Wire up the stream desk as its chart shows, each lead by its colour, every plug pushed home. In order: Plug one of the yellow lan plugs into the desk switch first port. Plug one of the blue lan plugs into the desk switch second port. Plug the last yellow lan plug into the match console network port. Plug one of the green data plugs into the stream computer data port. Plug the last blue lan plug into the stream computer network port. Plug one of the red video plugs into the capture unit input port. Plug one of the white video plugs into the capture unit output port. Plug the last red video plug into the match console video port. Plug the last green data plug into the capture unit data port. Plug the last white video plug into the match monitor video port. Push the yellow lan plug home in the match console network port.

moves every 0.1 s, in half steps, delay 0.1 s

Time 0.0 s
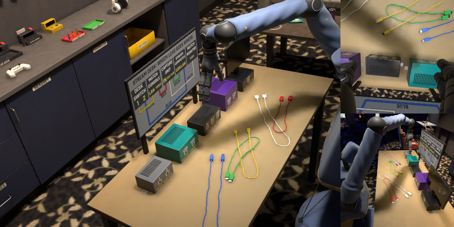C535 R517730631500600500447500415152t500408677i515590678m485590678e629659660

R502498498
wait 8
R504502499500498500500t500501500i500499500m500499500
R522518504500486500500t500509500i500491500m500491500
R541536510502472500500t500512500i500488500m500488500
R556550518502456502500t500511499i500489499m500489499
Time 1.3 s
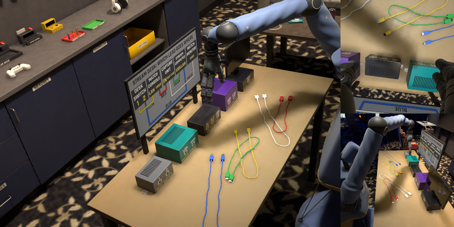C535 R520734631500600500454500411147t500414677i515584679m485584679e630658664

R564560517500444500500t500508499i500490499m500490499
R562560517500438500500t500506500i500489500m500489500
R557554512500436500500t500506500i500488500m500488500e535492567
R555550511500436500500t500506500i500488500m500488500e536492552
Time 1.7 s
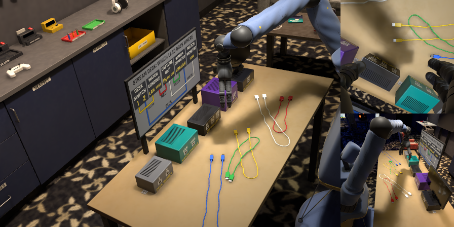C535 R534749636498600501502501400119t500426677i515567678m485567678e640655686

R552548513500436500500t500507500i500488500m500488500e533494548
R551548512500436500500t500508500i500488500m500488500e530498545
R549546512500436502500t500509500i500488500m500488500e528498543
R549548510500436502500t500509500i500488497m500488497e529498539
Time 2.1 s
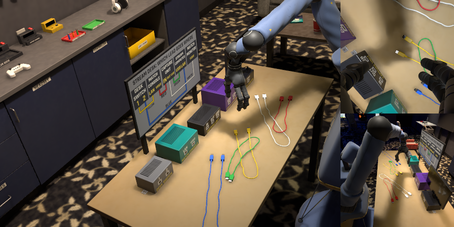C535 R546760639497600501550502413094t500436677i515553678m485553678e647654695

R551546512500436500500t500509500i500488491m500488491e528498534
R551548512500436500500t500510500i500487485m500487485e528498534
R551548512498438502500t500510500i500488486m500488486e528500534
R556552514498438500500t500511494i500489491m500489491
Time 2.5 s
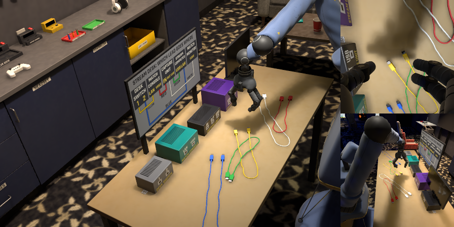C535 R555770641496600500582503443068t500446677i515537666m485537666e653653700

R560554514500436500500t500512489i500490497m500490497e514514552
R562556515500440502500t500512484i500494499m500494499e506524569
R562556517498448500500t500512488i500495500m500495500
R552544513498464500500t500509493
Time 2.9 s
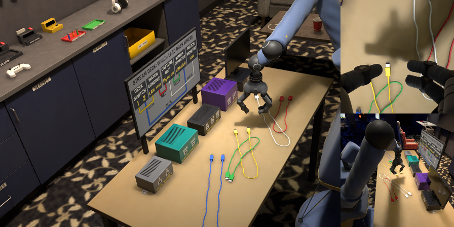C535 R570784646496600497599504491039t500465661i515526660m485526660e658656714

R539530508500478500500t500507498
R522516502t500505500
R506504499t500505500
hold
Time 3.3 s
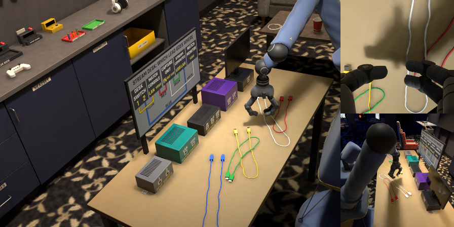C535 R576789647496600497600504501029t500472659i515524660m485524660e659657717

hold
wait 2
R501496496
hold
hold
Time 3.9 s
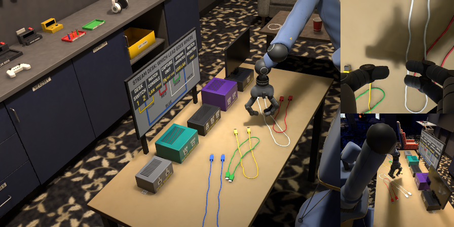C535 R576788647496600497600504500027t500474659i515524660m485524660e659657717

hold
B500502499
B499507497
B497514495
B495522492
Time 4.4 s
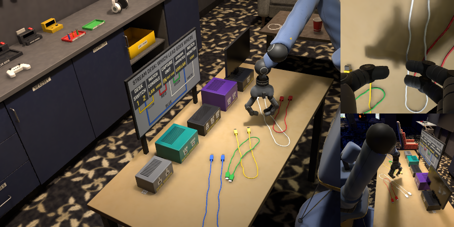C535 R575788646496600496600504500027t500474659i515524660m485524660e659657714

B494529488
B493536486
B491543484
B490549481
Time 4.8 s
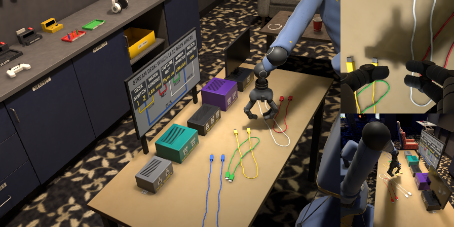C535 R572788638496600497600504496027t500474659i515524660m485524660e658657705

B490554479
B489559477
B488563476
B488565475
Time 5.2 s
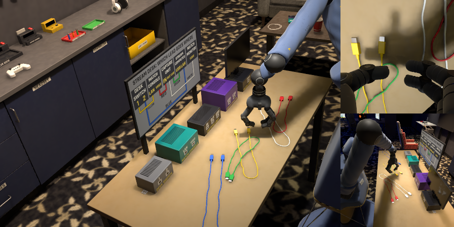C535 R565788621496600497599504489027t500474659i515524660m485524660e655657678

B487567474
B487569473
B487569473
B487568474
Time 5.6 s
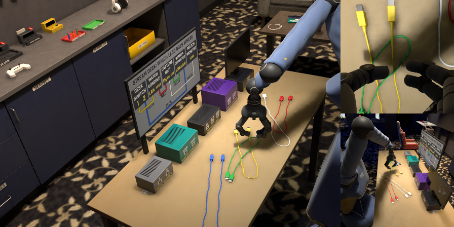C535 R555788602496600497598504481027t500474659i515524660m485524660e650657652

B487567475
B488564475
B489561476
B489558478
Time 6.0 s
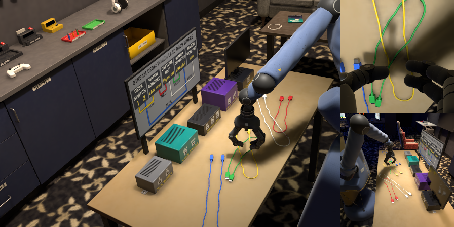C535 R545788585496600498596504474027t500474659i515524660m485524660e643657628

B490553480
B491547482
B492541484
B493535486
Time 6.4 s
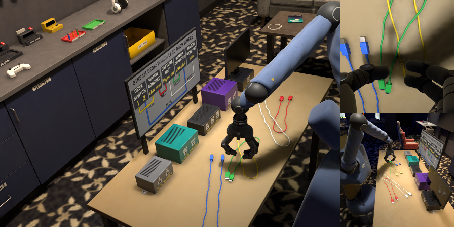C535 R536788574496600498595504468027t500474659i515524660m485524660e638657614

B494528489
B496520492
B498512495
hold
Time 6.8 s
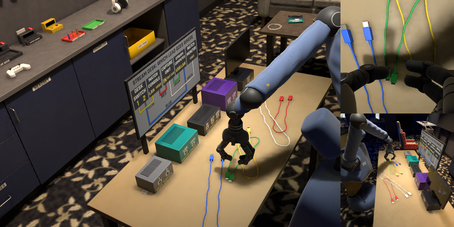C535 R531788567496600498594504465027t500474659i515524660m485524660e634657603

hold
hold
R499520496500498500500i500499500m500499500
R499542496500496500500t500503499i500497499m500497499
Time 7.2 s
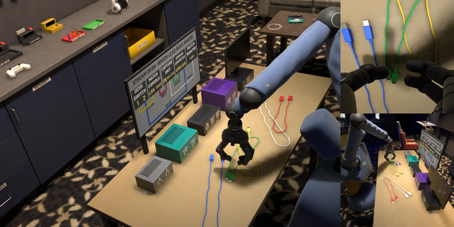C535 R531789567495600498594504465027t500474659i515524660m485524660e632658603

R500554498500496500500t500502500i500497500m500497500
R500552498500496500500t500502499i500497499m500497499e469516514
R501540496t500506497i500494498m500494498
R501526496t500501500i500499500m500499500
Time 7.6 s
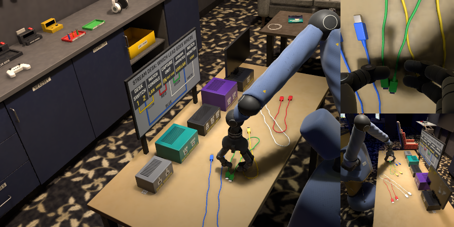C535 R531799567496600498595503468022t500476658i515521660m485521660e627660606

R500512498t500503499i500497499m500497499
Rt500498502i500502501m500502501
hold
Rt500498502i500503502
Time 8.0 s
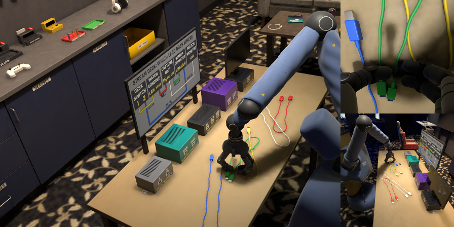C535 R531803567496600498595503468016t500479657i515518659m485518659e625662607

hold
Ri500503501
Ri500503501
Rt500506500i500496500m500496500
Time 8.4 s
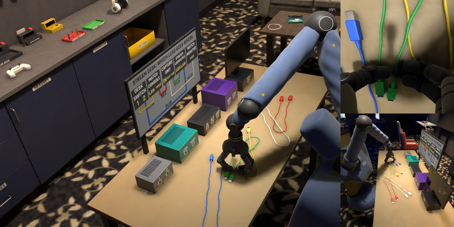C535 R531803567496600498595503468020t500478659i515520660m485520660e625662607

hold
Ri500495500m500495500
Rt500504500i500495500m500495500
Ri500495500m500495500
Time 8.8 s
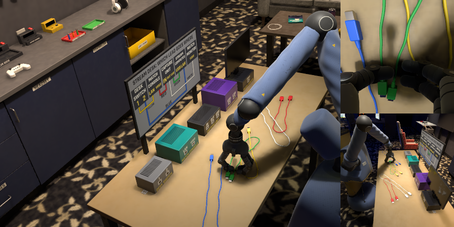C535 R531803567496600498595503468010t500483659i515517660m485515660e625662607

Rt500504500i500495500m500495500
Rt500504499i500495500m500495500
Rt500504499i500495500m500495500
Rt500504500i500495500m500495500
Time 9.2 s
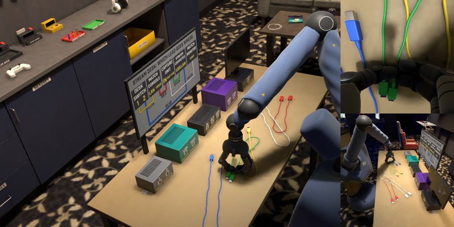C535 R531803567496600498595503468000t500488659i515512660m485509660e625662607

Rt500504500i500495500m500495500
R503488496t500504500i500494500m500495500
R509466496t500500499i500494499
R526450495500498500500t500502498i500498498m500497498e551482490
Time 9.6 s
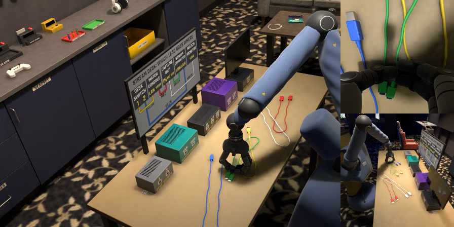C535 R532800566496600498595503468000t500489660i515507662m485506662e628661607

R546444493500494498500t500506497i500496497m500495497
R567456493499488494500t500509495i500495496m500494496
R579478492498486491500t500509495i500493496m500493496e557516538
R583496493498484489500e550524547
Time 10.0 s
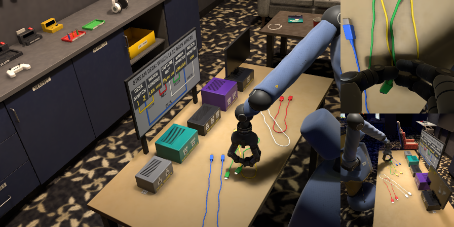C535 R543791565498600497596502474000t500491659i515507660m485506661e640657605

R583510495498484489500e545514528
R575522491498488491500e536508516
R561538490499492494500
R544546495499494496500
